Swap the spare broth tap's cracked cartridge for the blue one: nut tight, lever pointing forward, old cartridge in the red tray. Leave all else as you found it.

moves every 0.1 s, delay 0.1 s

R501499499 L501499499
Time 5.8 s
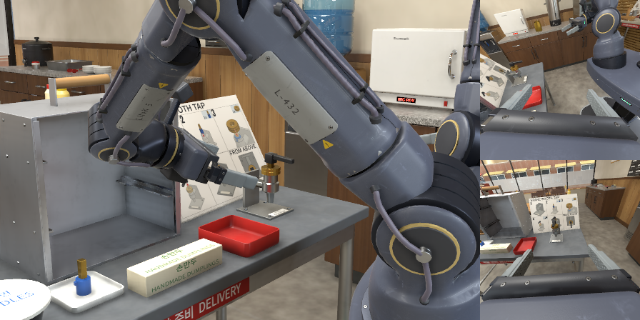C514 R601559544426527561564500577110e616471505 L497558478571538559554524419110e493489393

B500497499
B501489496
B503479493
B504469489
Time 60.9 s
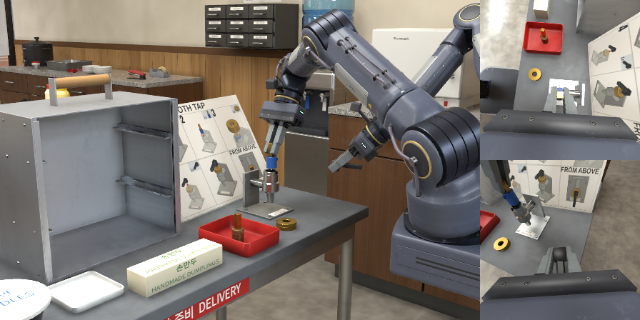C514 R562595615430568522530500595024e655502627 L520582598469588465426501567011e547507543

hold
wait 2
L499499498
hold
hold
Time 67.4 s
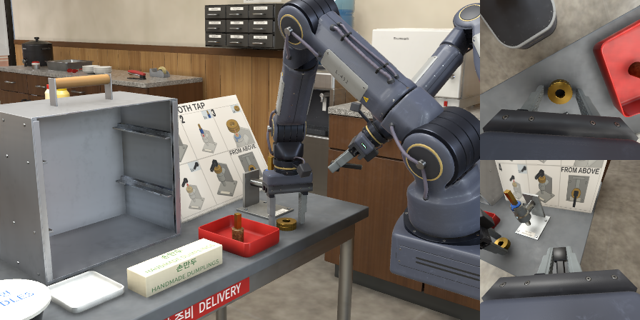C514 R562595615430568522530500595024e655502627 L529619571500600500404500474064e533498522

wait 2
L501499499500500500460
L501499499500500500460
L501499499500500500460
hold
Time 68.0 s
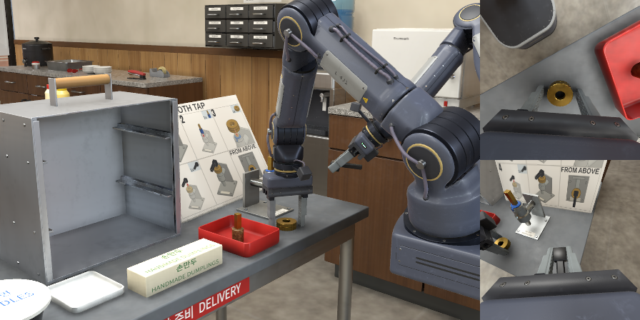C514 R562595615430568522530500595024e655502627 L528620571500600500404500474064e533499522

L500500499500500500460
L500500499500500500490
L500500499500500500490
L500500499500500500490
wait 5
L500487499500497500500
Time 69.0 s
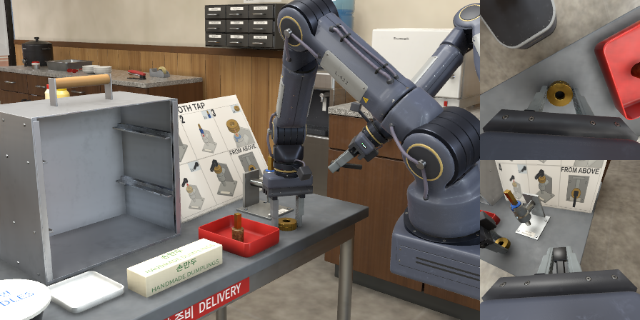C514 R562595615430568522530500595024e655502627 L528620571500600500404500474049e533499522

L500473500500492500500e503487486
L498462505501478500500e509482486
L495458508500463500500
L494456513500457500500
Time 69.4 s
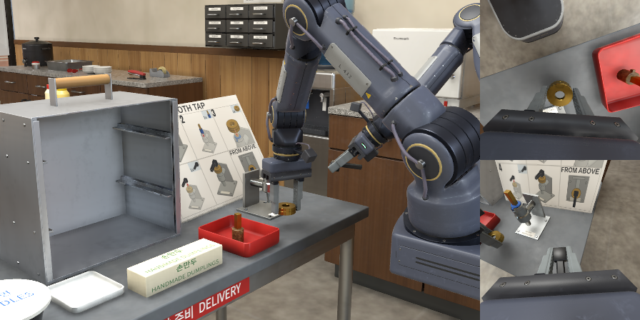C514 R562595615430568522530500595024e655502627 L527608572500600500413500451049e535494518

L494458517500456500500
L494460520500455500500
L494463520500455500500
L495467521500455500500
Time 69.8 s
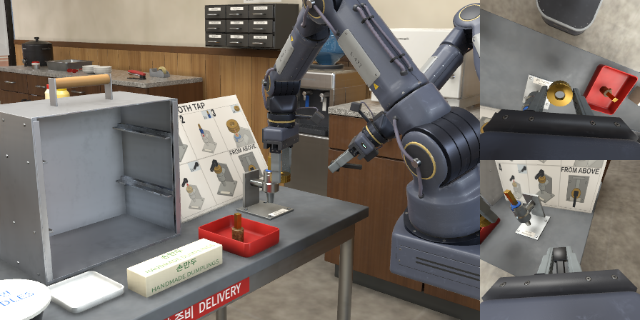C514 R562595615430568522530500595024e655502627 L525590580500600500462500408049e543487518

L495471521500454500500
L496477520500455501500
L496481519500456501500
L495485518501456500500
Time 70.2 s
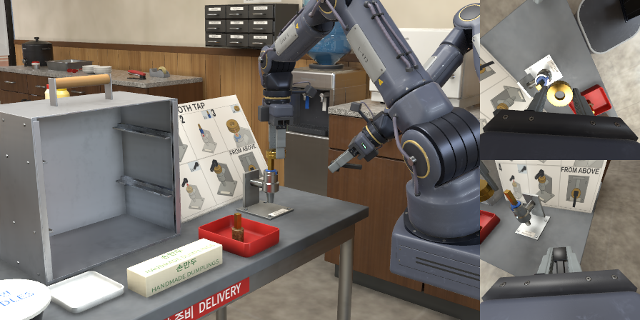C514 R562595615430568522530500595024e655502627 L523579589500600499529499404049e550486523

L495489516501456500500
L496493514500454501500
L497497512500455501500
L497501509500456500500e505508514
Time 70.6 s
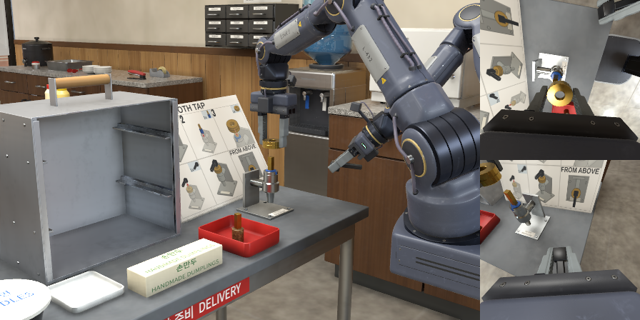C514 R562595615430568522530500595024e655502627 L521575596500600500582500443049e555488530

L497505506500457500500e503508512
L498509502500467500500
L500512501501478500500
L501514499501489501500
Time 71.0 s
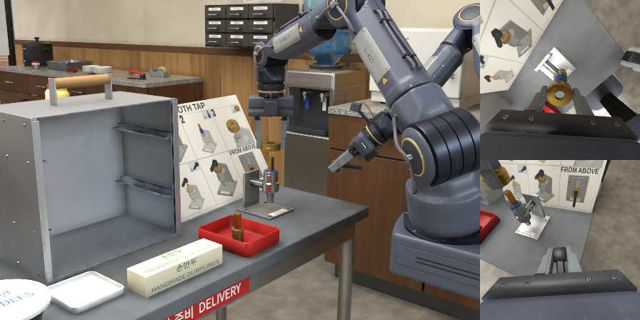C514 R562595615430568522530500595024e655502627 L520578599500600500600500496049e557491535

L500515499500497501500
L500509499
hold
hold
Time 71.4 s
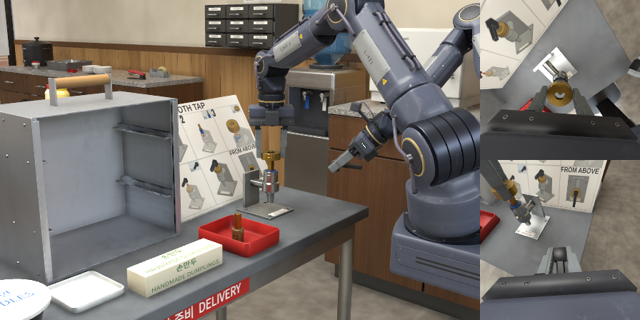C514 R562595615430568522530500595024e655502627 L520583599500600500600500502049e557493537

hold
L500506499
L500513499
L500515499
L500513499
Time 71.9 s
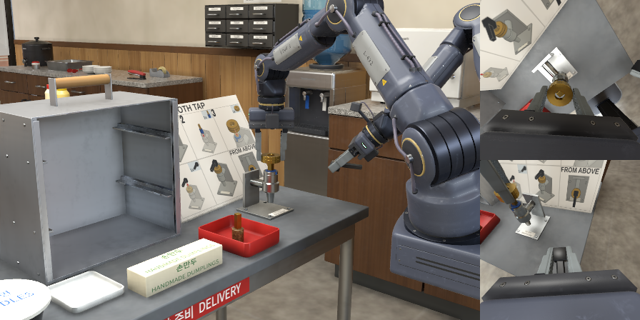C514 R562595615430568522530500595024e655502627 L520586599500600500600500501049e557494538

L500511499
L501508499500503500500
L501504498500522500500
L500501499501543500500
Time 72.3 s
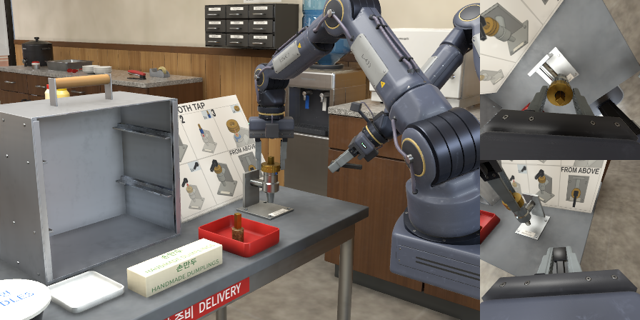C514 R562595615430568522530500595024e655502627 L520592599500600499600500500049e556496540

L500501498500552499500
L500501498500554499500
L500500498500554500500
L500500498500554500500
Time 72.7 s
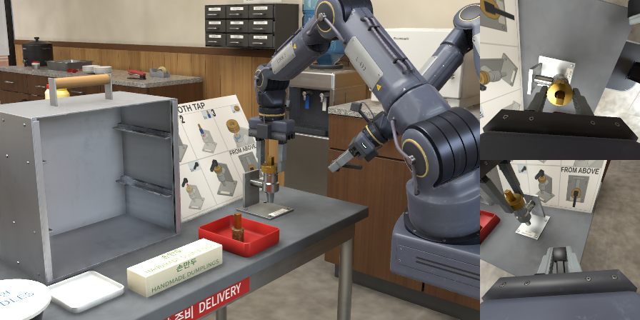C514 R562595615430568522530500595024e655502627 L520592599500600500575500434049e551496537

L500500498500555500500
L500500498500555500500
L500500498500554500500
L500500498500554500500
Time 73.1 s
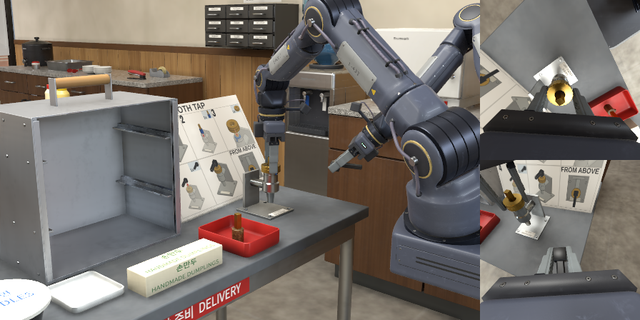C514 R562595615430568522530500595024e655502627 L520592599500600500503500400049e545497533

L500500498500553500500
L500500498500554500500e484508493
L499500498500555500500
L499500498499554500500
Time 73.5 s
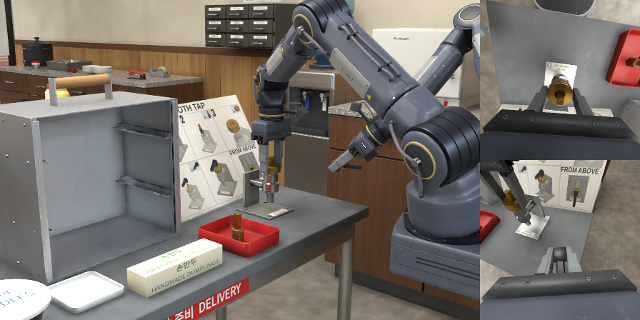C514 R562595615430568522530500595024e655502627 L520592599500600501429500430049e539499530

L499500498499555500500
L500500499500555500500
L500500499500555500500
L500500499500554500500
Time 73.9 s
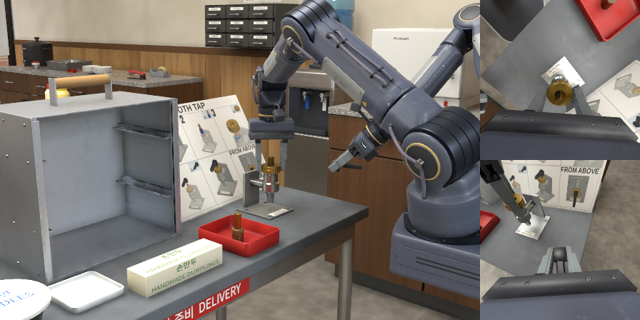C514 R562595615430568522530500595024e655502627 L520592599500600500400500504049e534502528

L500500499500554500500
L500500499500554500500
L500500499500555500500
L500500499500554500500e488512495
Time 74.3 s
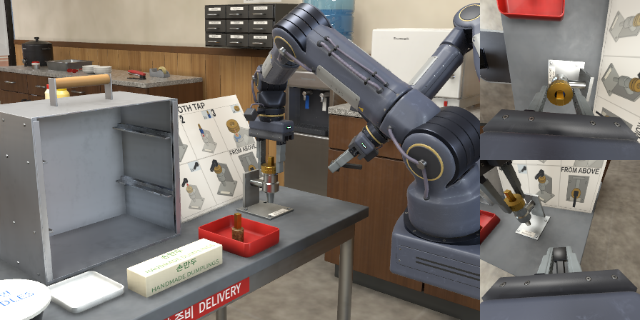C514 R562595615430568522530500595024e655502627 L520592599500600500435500576049e530505526

L500500499500555500500
L500500498500555499500
L500500498500554499500
L500500498500549500510
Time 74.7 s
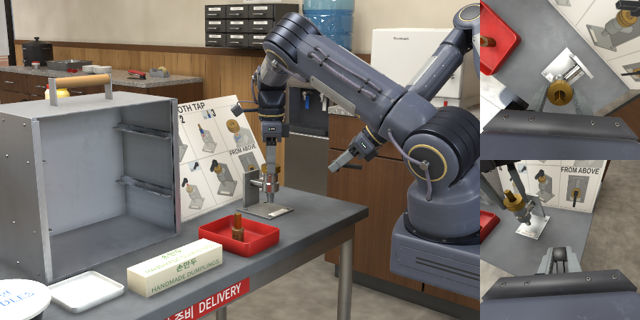C514 R562595615430568522530500595024e655502627 L520592599500600500512500599049e525510524

L500500498500530500509
hold
hold
hold
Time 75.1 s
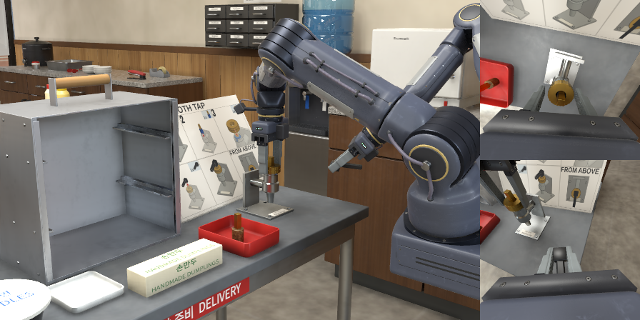C514 R562595615430568522530500595024e655502627 L520592599500600499554500584058e524512524

hold
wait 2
L501499499500477500500
L501499499500454500500
L501499499500446500500
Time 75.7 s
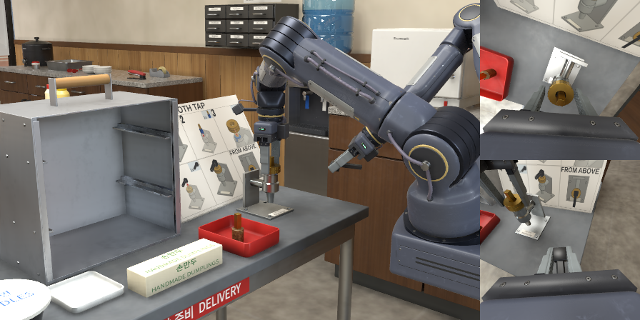C514 R562595615430568522530500595024e655502627 L520592599500600500533500595058e524511524

L500499499500446500500e506494503
L500499499500446500500
L500500499500446500500
L501499499500447501500
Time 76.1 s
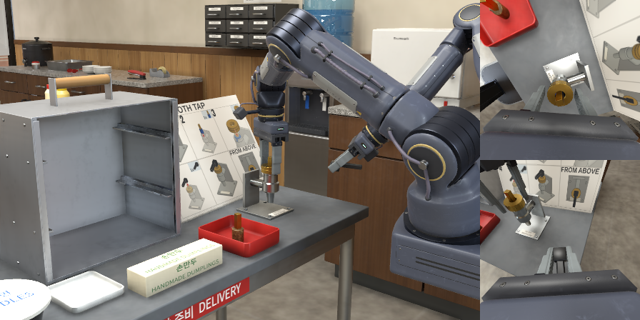C514 R562595615430568522530500595024e655502627 L520592599500600500454500589058e528507525

L501499499500446500500
L501499499500446500500
L500499499500445500500
L500499499500445500500
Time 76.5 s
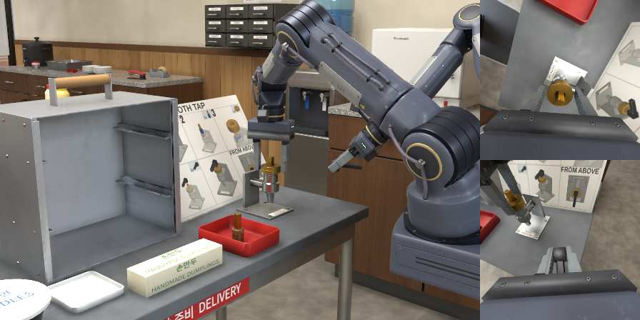C514 R562595615430568522530500595024e655502627 L520592599500600500404500528058e532504527

L500499499500445500500
L500499499500445500500e509497506
L500499499500446500500
L500499499500446500500
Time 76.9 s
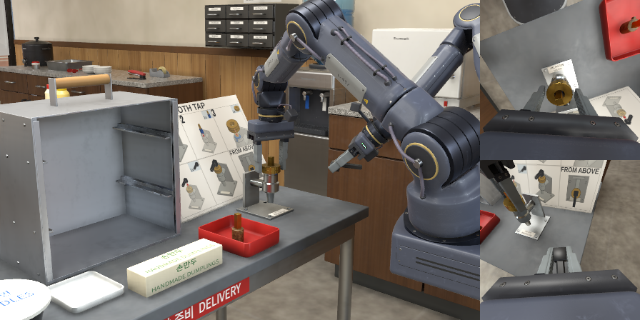C514 R562595615430568522530500595024e655502627 L520592599500600500415500448058e537501529

L501499499500447500500
L501500499500445500500
L500500499500446500500
L500499499500445500500
